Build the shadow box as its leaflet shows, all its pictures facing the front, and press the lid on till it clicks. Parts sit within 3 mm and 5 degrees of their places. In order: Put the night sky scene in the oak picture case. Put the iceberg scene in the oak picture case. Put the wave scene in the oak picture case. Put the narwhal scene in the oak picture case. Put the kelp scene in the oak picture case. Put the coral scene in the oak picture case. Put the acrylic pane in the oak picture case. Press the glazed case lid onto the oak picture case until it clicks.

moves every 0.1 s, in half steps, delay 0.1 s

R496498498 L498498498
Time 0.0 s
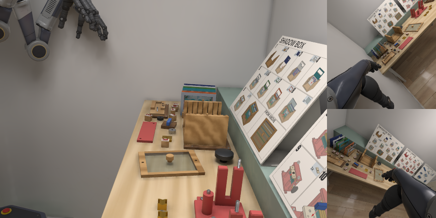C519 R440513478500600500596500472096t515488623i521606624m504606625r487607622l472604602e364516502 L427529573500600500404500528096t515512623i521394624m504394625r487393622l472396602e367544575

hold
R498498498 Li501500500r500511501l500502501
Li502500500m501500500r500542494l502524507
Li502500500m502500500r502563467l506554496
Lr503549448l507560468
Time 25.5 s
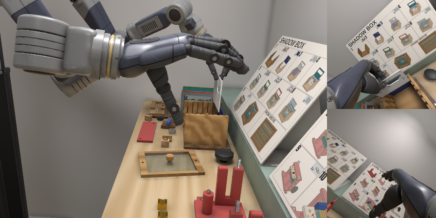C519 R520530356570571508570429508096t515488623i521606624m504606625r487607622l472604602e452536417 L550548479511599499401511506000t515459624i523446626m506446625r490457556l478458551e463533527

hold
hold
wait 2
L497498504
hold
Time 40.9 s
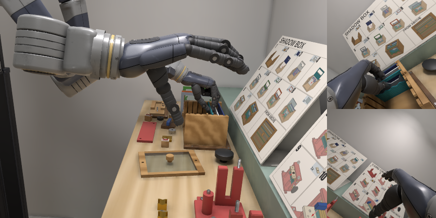C519 R520530356570571508570429508096t515488623i521606624m504606625r487607622l472604602e452536417 L545575479534594499406534502000t514460624i524447625m506446625r490458556l478458551e436546522

hold
hold
L498498502499500494500t501494498i499503499m500503499
L495498503500500490500t500499500i500501500m500501500
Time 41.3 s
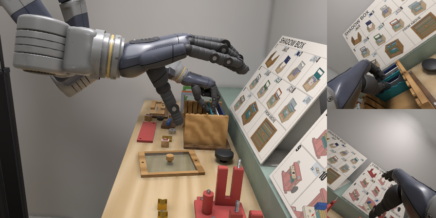C519 R520530356570571508570429508096t515488623i521606624m504606625r487607622l472604602e452536417 L545575479535594499406535502000t514460624i524447626m506446625r490458556l478458551e436546522

Lt500502500i500499500m500499500
Lt500503500i500498500m500497500
L498494502t500504499i500497499m500497499
L498486500t500503500
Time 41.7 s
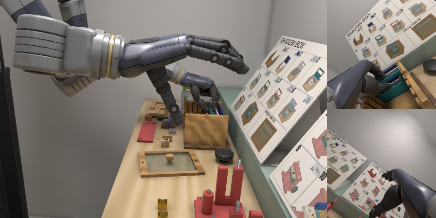C519 R520530356570571508570429508096t515488623i521606624m504606625r487607622l472604602e452536417 L545575479538592499408538502004t514463624i524445626m506444626r490458556l478458551e434546522

L498472500t500501500i500497500m500498500r500500501l500500501
L498460502r500500503l501502503
L497452506498492500500t501500500r500501503l501502505e517496507
L498450510498484502500r500502507l500501503
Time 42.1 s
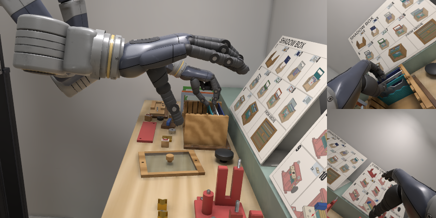C519 R520530356570571508570429508096t515488623i521606624m504606625r487607622l472604602e452536417 L545569480539592499408539502008t514465624i524442625m506441625r490458558l479460553e435546522

L497458518497474504500r500501505
L498470528497466504500r500500504l500500502
L496484538497462506500r500500502
L496492548495462505500r500500502
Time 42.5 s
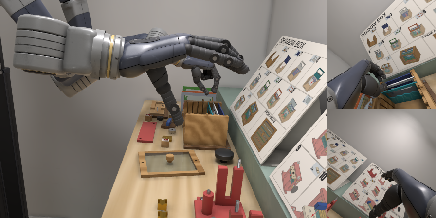C519 R520530356570571508570429508096t515488623i521606624m504606625r487607622l472604602e452536417 L545561485536593505409536481009t515465624i524441626m506441625r490460564l478460556e439545522

L496498550495462505500l500500502
L496498552497462506500
L496498550497464506500
L498500552497464504500l501500501
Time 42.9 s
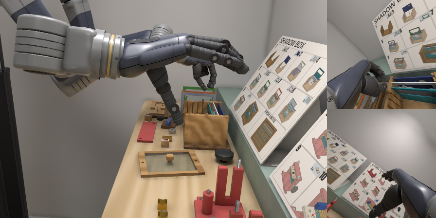C519 R520530356570571508570429508096t515488623i521606624m504606625r487607622l472604602e452536417 L544560496529595511417531454009t515465624i524441626m506441625r490460566l478460559e443544520

L498498552497462504500
L496498552497462506500l501501501
L496498550495462505500
L496500552495462505500
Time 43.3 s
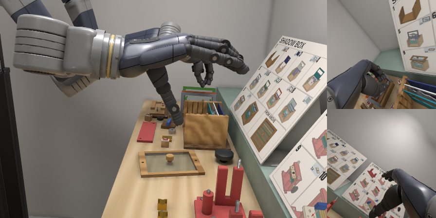C519 R520530356570571508570429508096t515488623i521606624m504606625r487607622l472604602e452536417 L544560507522596516433527431009t515465624i524441626m506441625r490460566l479461560e448542519

L496498552497464506500
L496498550497464506500
L496506550497462506500
L498516550497462506500
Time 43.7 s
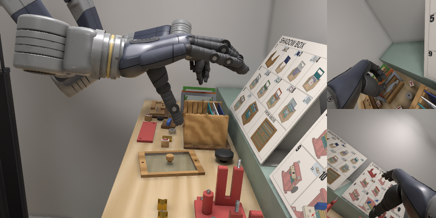C519 R520530356570571508570429508096t515488623i521606624m504606625r487607622l472604602e452536417 L543561519513597518454522414009t515465624i524441626m506441625r490460566l479461560e454539518

L497532544495462503500
L497544534495464503500
L498536524497472504500
L498522514497480504500
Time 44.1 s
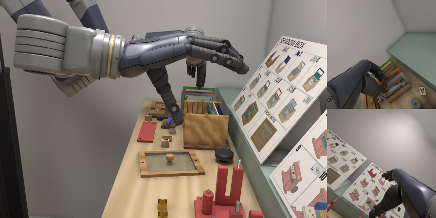C519 R520530356570571508570429508096t515488623i521606624m504606625r487607622l472604602e452536417 L542568527505598518479518404009t515465624i524441626m506441625r490460566l479461560e459536517

L497510506500490502500
hold
hold
L498502502
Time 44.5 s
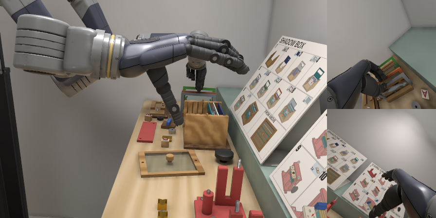C519 R520530356570571508570429508096t515488623i521606624m504606625r487607622l472604602e452536417 L542571528502598518485518403009t515465624i524441626m506441625r490460566l479461560e462534516

L498510502498500500500
L498518500
L498522500
L498518502
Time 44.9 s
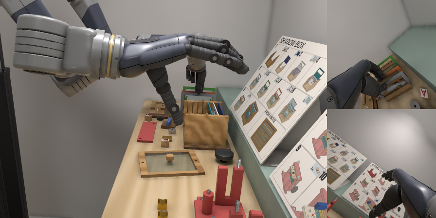C519 R520530356570571508570429508096t515488623i521606624m504606625r487607622l472604602e452536417 L542573528502599517485517403009t515465624i524441626m506441625r490460566l479461560e462534516

L498510502
L498504502
hold
hold
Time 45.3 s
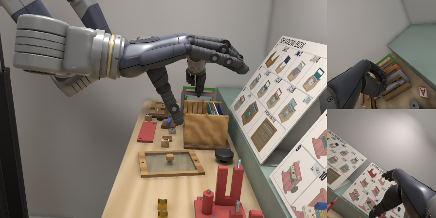C519 R520530356570571508570429508096t515488623i521606624m504606625r487607622l472604602e452536417 L542576528503599517485517403009t515465624i524441626m506441625r490460566l479461560e461535516

Lt500497501i500505500m500504500
Lm500505500
Lt500495500i500506500m500505500
Lt500494500i500505500m500505500
Lt500495498i499503499m500502499l500500499
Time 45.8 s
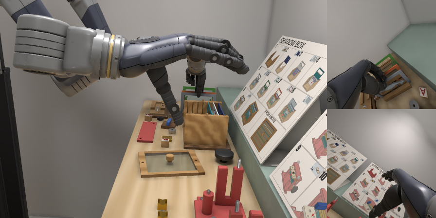C519 R520530356570571508570429508096t515488623i521606624m504606625r487607622l472604602e452536417 L542576528502599517485517403002t515462625i524446626m506446626r490460566l479461560e461535516

Lt501490496i498505497m500503497r500500497l500500498
Lt501486494i498506496m500505496l501500497
Lr500500497
Li498507497m499506497r500500497l501499497
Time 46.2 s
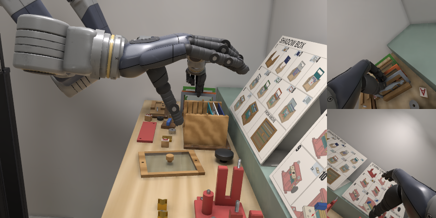C519 R520530356570571508570429508096t515488623i521606624m504606625r487607622l472604602e452536417 L542576528502599517485517403000t515460624i524447626m507447625r490460564l479461558e461535516

Lr500500497
Lr500500497l500500498
Lt502488496r500500497l500500498
hold
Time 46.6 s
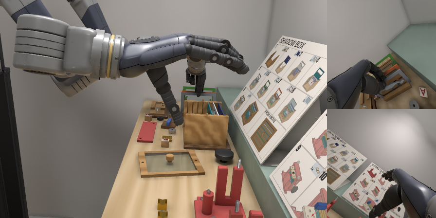C519 R520530356570571508570429508096t515488623i521606624m504606625r487607622l472604602e452536417 L542576528502599517485517403000t515460624i523447625m506446625r490460561l479460555e461535516

L498496500r500499497l500499498
L498488500
L498472502
L498448502m500506498r500499499l500499499e511492508
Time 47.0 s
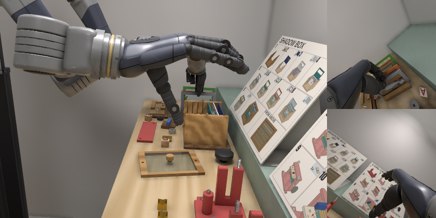C519 R520530356570571508570429508096t515488623i521606624m504606625r487607622l472604602e452536417 L542575528502599517485517403000t515460624i523447625m506447625r490459557l479460552e461535516

L498426502e517488509
L498410500e521484505
L498406500r499499499
L498412500
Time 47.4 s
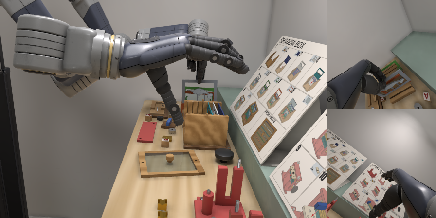C519 R520530356570571508570429508096t515488623i521606624m504606625r487607622l472604602e452536417 L542560528503599517485517403000t515460624i523447625m506447625r490458557l478459551e464533518

L498424500
L496440497500508500500
L497460491500518500500
L497482481500528500500
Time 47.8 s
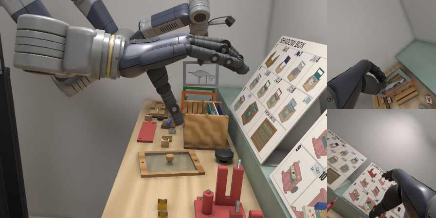C519 R520530356570571508570429508096t515488623i521606624m504606625r487607622l472604602e452536417 L542543528503599517483517403000t515460624i523447625m506447625r490458556l478459551e468529518

L496494471500536500500
L496498461500538502500
L495500455498538502500
L496500451498538502500
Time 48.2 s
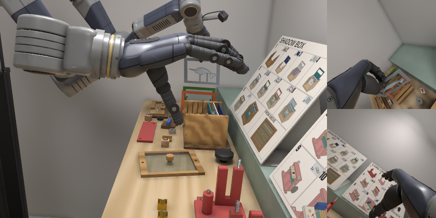C519 R520530356570571508570429508096t515488623i521606624m504606625r487607622l472604602e452536417 L542541522506599515459517410000t515460624i523447625m506447625r490458556l478459551e465532519

L498498451498538500500
L498498451498538500500
L496500451498538502500
L496500451498538502500
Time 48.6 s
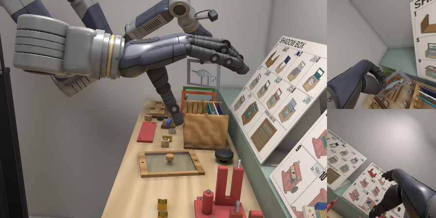C519 R520530356570571508570429508096t515488623i521606624m504606625r487607622l472604602e452536417 L542541510510599512435515426000t515460624i523447625m506447625r490458556l478459551e461535519

L496498451498538500500
L498498451498538500500e495504507
L498500451500538502500
L497498453498538502500
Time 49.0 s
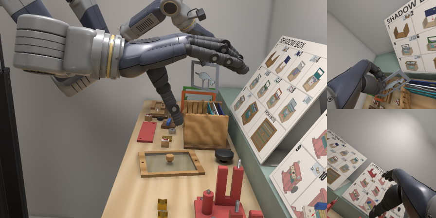C519 R520530356570571508570429508096t515488623i521606624m504606625r487607622l472604602e452536417 L542541499512599508416514448000t515460624i523447625m506447625r490458556l478459551e459536519

L496500451498538502500
L498506451498538500500
L497512453498538500500
L496522463498538502500
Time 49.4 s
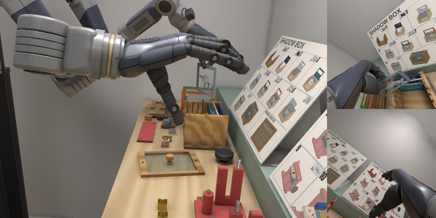C519 R520530356570571508570429508096t515488623i521606624m504606625r487607622l472604602e452536417 L542541487512599504404513475000t515460624i523447625m506447625r490458556l478459551e458537519

L496528473498536502500
L499524482498530500500t501488496i499507498m499507497r500499500
L498514489498520500500
L498504498498510500500
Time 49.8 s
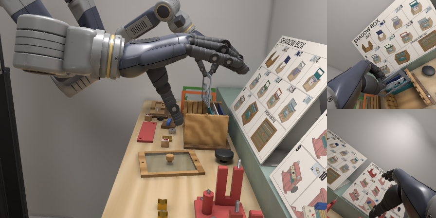C519 R520530356570571508570429508096t515488623i521606624m504606625r487607622l472604602e452536417 L541547480511599500401511501000t515460624i523447626m506447625r490458556l478459551e454539521

hold
hold
L498500500
L498508500504500499500
